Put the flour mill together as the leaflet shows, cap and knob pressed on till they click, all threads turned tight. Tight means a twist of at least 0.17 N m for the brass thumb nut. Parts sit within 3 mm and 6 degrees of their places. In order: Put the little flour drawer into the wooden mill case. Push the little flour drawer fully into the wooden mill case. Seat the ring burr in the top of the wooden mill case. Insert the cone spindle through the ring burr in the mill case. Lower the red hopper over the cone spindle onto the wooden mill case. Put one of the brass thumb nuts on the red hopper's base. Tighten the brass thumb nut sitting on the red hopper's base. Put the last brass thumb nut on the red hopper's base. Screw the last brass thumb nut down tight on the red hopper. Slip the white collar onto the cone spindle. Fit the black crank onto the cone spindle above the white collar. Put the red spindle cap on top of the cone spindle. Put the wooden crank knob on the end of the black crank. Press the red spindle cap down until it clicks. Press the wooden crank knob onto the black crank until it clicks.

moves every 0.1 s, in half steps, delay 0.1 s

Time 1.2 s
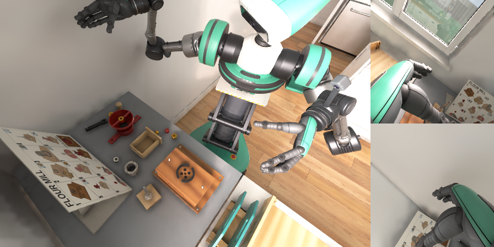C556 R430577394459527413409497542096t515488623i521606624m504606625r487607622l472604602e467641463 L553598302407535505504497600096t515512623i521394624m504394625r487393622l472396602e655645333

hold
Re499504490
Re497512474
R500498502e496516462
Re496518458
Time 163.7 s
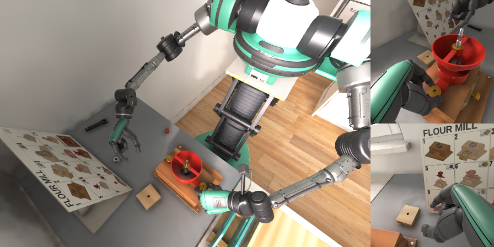C556 R456660321550571449428501431023t515520624i515573625m506543574r490540566l479539560e487624439 L523667293486583555597501523009t518470624i515436624m506455563r490457556l478459551e628606306

L498496502500530500500
L500496502500520500500
hold
hold
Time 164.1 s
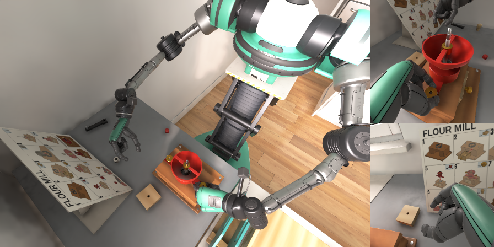C556 R456660322550570449428501431023t515520624i515573625m506543574r490540566l479539560e487624439 L523666296496582557600501507006t512468623i517439624m506455563r490457556l478459551e620607308

hold
Lt499480493i503519493
Lt499500500i500501500
Lt499501500i499499500
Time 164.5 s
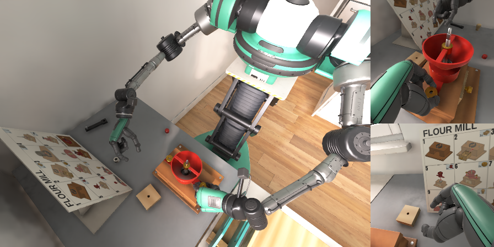C556 R456660321550570449428501431023t515520624i515573625m506543574r490540566l479539560e487624439 L523667295496582557600500506007t514468624i518438625m506455563r490457556l478459551e619607308

Lt498501499i499499499
Lt498501499i500499499
Lt498501499i500499499
Lt499509500i499491501m500501504r500501504l500500502
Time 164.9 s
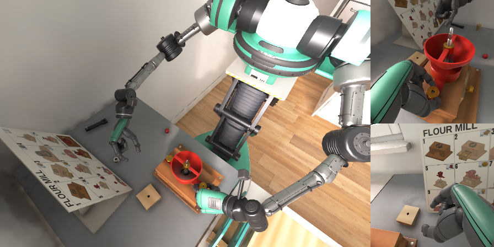C556 R456660321550571449428501431023t515520624i515573625m506543574r490540566l479539560e487624439 L523666294496582557600501506013t513473624i517435624m506455563r490457556l478459551e619607308

Lt501509501i499489501m500500506l500501503
L500500498t502507501i499491501m500500506r500502507l501502506
Lt502501500i499498500m500500506
L500500500500494500500t501499500i499502500m500501505r500499503l500500503
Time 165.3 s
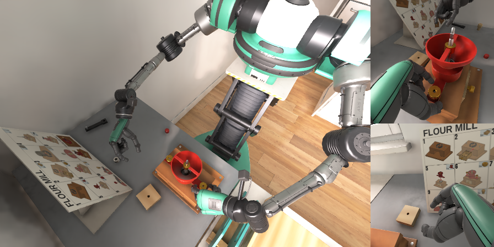C556 R456660321550571449428501431023t515520624i515573625m506543574r490540566l479539560e487624439 L523666294496582557600501507026t514481624i516424625m506455569r490459562l479460556e619607307

L502500502500484500500r500500502l500500502e530494490
L504500502498474500500i500502500r500500502l500500502
L506500502498468500500m500500501
L506500502500464500500r500501501
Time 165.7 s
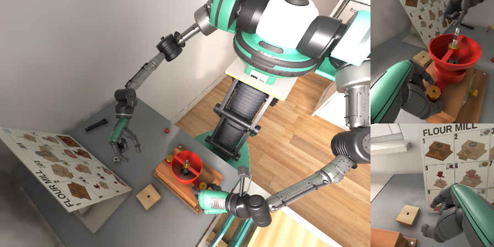C556 R456660321550571449428501431023t515520624i515573625m506543574r490540566l479539560e487624439 L523666294488583555598501520024t515480624i515426625m506457573r490459565l478460559e624606306

L504500502500464500500r500501501
L504500502500464500500
L504500502500462500500
L504500502500462500500
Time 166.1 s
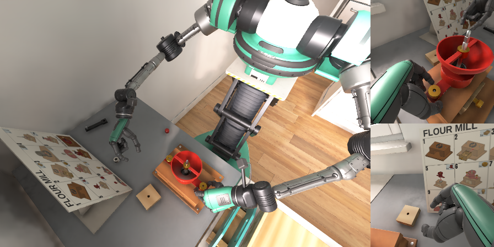C556 R456660321550571449428501431023t515520624i515573625m506543574r490540566l479539560e487624439 L524667294474583550589500546023t515480624i515426625m506457574r490460566l478460559e634604305

L504500502500464500500
L504500504500464498500
L502500506500464498500
L500498506500462500500
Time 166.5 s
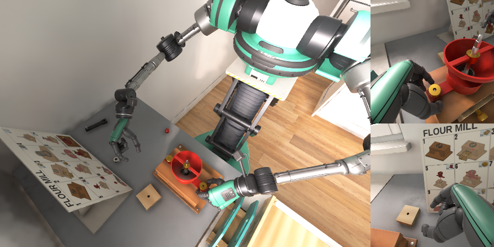C556 R456660321550571449428501431023t515520624i515573625m506543574r490540566l479539560e487624439 L524667294463583541574500567023t515480624i515426625m506457574r490460566l478460559e638597303

L502500502498462500500
L502498500498462500500
L502498500498462500500
L500498502500462502500
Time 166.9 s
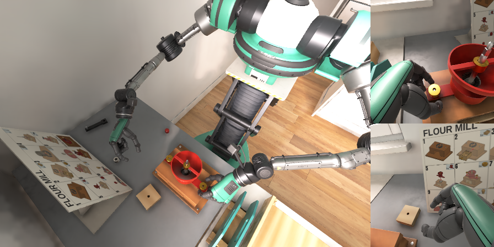C556 R456660321550571449428501431023t515520624i515573625m506543574r490540566l479539560e487624439 L524667295453583529553500585023t515480624i515426625m506457574r490460566l478460559e642604306

L500500504500462502500
L500500504498462500500
L500500504498464500500
L502500504500464500500
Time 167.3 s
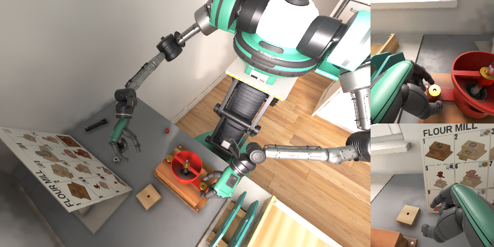C556 R456660321550571449428501431023t515520624i515573625m506543574r490540566l479539560e487624439 L524667295446583515528501596023t515480624i515426625m506457574r490460566l478460559e642612309

L500500504500464500500
L500498504500466500500
L500498504498472498500
L500500504498480498500e480508505
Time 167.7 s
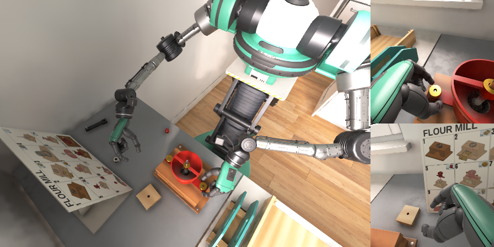C556 R456660321550571449428501431023t515520624i515573625m506543574r490540566l479539560e487624439 L525666295444583501502500600023t515480624i515426625m506457574r490460566l478460559e637617312

hold
hold
hold
hold
hold
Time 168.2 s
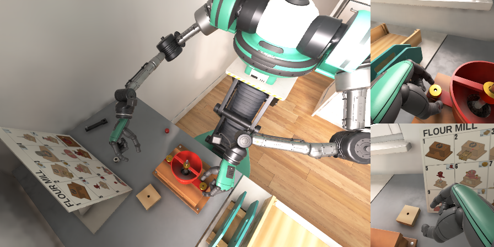C556 R456660321550571449428501431023t515520624i515573625m506543574r490540566l479539560e487624439 L525667295445583497496501600023t515480624i515426625m506457574r490460566l478460559e635619313

L498500498
hold
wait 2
Lt501496500i500505500
hold
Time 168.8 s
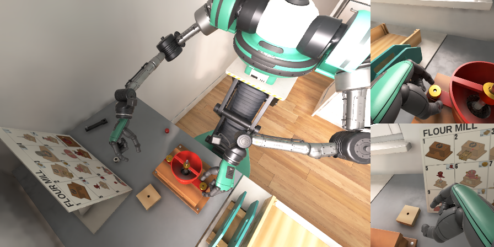C556 R456660321550571449428501431023t515520624i515573625m506543574r490540566l479539560e487624439 L524667295445583497496501600023t515480624i515426625m506457574r490460566l478460559e634618313

Lt500496500i500505500
Lt500496500i500505500
Li500505500
Lt500496500i500505500
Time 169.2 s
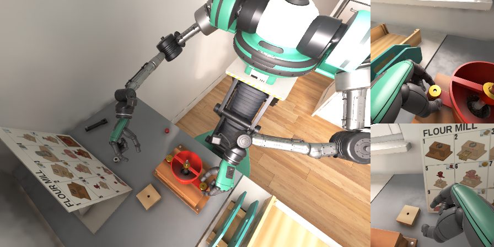C556 R456660321550571449428501431023t515520624i515573625m506543574r490540566l479539560e487624439 L524667295445583497496501600016t515475624i515432625m506457574r490460566l478460559e634618313

Lt500496500i499500500
Lt500496500
Lt501486496i502517495m500500499r500500499
Lt503473490i506532487m500500497r500500497l500500498
Lt502476490i505530488l501500497
Lt502481494i504523492m500500497r500500497
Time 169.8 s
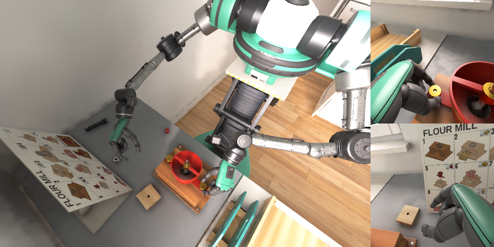C556 R456660321550571449428501431023t515520624i515573625m506543574r490540566l479539560e487624439 L524667295445583497496501600010t515470624i515435625m506457573r490460565l478460559e634618313

L502498500500508500500t503477492i503526490m500500497r500500497l501499498
L500498498500524500500t503473490i502530487m500500497r500500497l500500498
L502500498500536500500t504471488i506532486m500500497r500500497l500500498
L502500496502540500500t504469486i506533484m500500497r500500497l500500498
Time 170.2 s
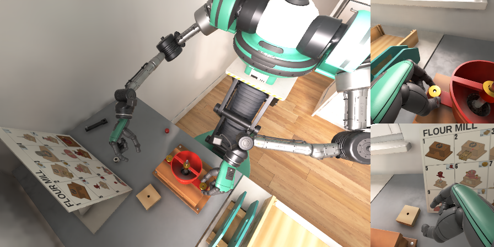C556 R456660321550570449428501431023t515520624i515573625m506543574r490540566l479539560e487624439 L524667295445583501504501600009t515471624i515436625m506456569r490460561l479460555e637617312

L500498498502532500500t503467485i506534483m500500497l500499498
L500498500500516502500t502463482i507537480m500500497r500499498l500499498
Lt501462481i507538479l500499498
Lm500499498r500499499
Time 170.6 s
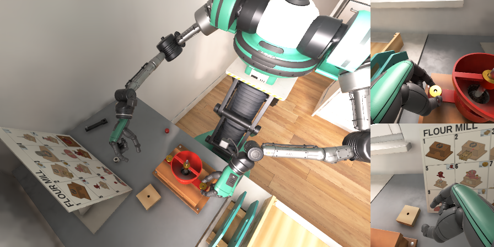C556 R456660321550571449428501431023t515520624i515573625m506543574r490540566l479539560e487624439 L524667294446583513525501597009t518470624i515437625m506456565r490460558l479459553e641614310

Lr499499499l500499499
L500498500500508500500
L500498500502518498500
L500498500502526498500t501462481r500498499e507474486
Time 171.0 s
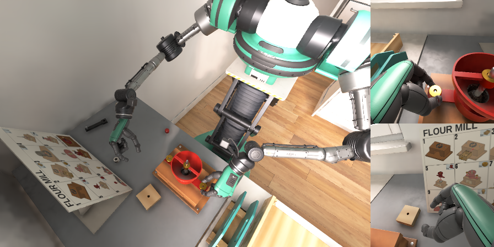C556 R456660321550571449428501431023t515520624i515573625m506543574r490540566l479539560e487624439 L524667294446583514527501596009t518470624i515437625m506455563r490459557l478458551e641613310

L500500500500530500500
L500498500500524500500
L500498502502512500500
Lt498462480
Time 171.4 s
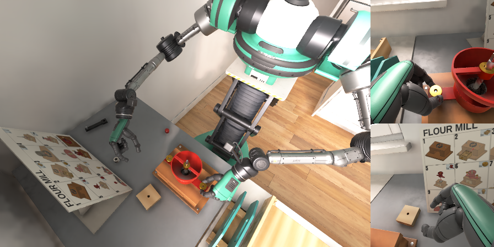C556 R456660321550571449428501431023t515520624i515573625m506543574r490540566l479539560e487624439 L524667294450584523543501590009t520470624i515438625m506455563r490457556l478458551e643609308

hold
hold
L500498502500514500500t497462481
L498498502502526500500
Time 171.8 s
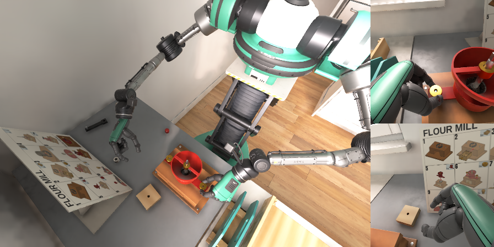C556 R456660321550571449428501431023t515520624i515573625m506543574r490540566l479539560e487624439 L524667294451583524545501589009t520470624i515437625m506455563r490457556l478458551e643609308

L498500500502530500500
L498498500502528500500t496462481
L500498502500518500500
Lt493462480
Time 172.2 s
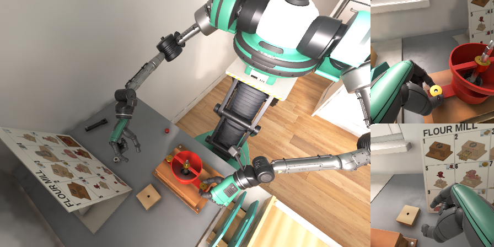C556 R456660321550571449428501431023t515520624i515573625m506543574r490540566l479539560e487624439 L524667293456583533561501579009t522470624i515438625m506455563r490457556l478458551e642604306

L500498504502504500500
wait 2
Lt498471488i506530486
Lt497489497i502511497
Lt499500500i500499500
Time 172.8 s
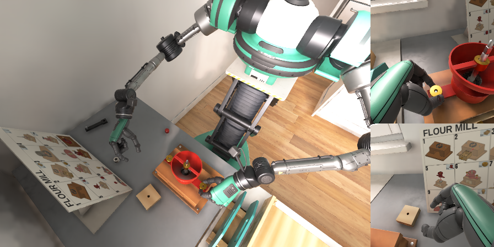C556 R456660321550571449428501431023t515520624i515573625m506543574r490540566l479539560e487624439 L524667293456583533561501579009t523471624i515438624m506455563r490457556l478458551e642604305

Lt499501500
Lt499501500i500499500
L500498502500502500500t499502500i500499500
Lt498507500i500496500m500500502r500501501l500501501
